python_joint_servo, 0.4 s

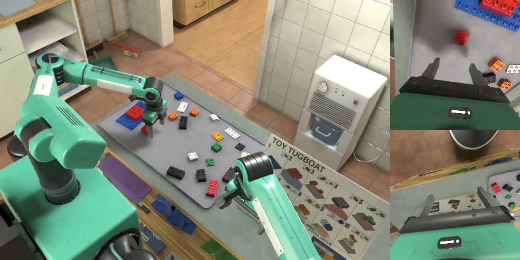R joints 100 65 -78 131 -72 103 -111, 405 -277 255, 0 0 -100, 0 100 0, 110. L joints 91 56 -102 107 87 -79 -22, 557 305 59, 0 0 -100, 96 29 0, 76. Torso joints 598. Base. Camera -74 -566 1158, 49 50 -72, 72 -69 1
right.servo_j([1.749, 1.134, -1.359, 2.289, -1.263, 1.799, -1.942])
right.gripper.move(0.110)
left.servo_j([1.587, 0.986, -1.773, 1.863, 1.525, -1.387, -0.392])
left.gripper.move(0.076)
torso.move(0.598)
base.move(0.000, 0.000, 0.000)

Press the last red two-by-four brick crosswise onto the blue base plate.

left.servo_j([1.576, 0.783, -1.760, 1.891, 1.513, -1.396, -0.094])
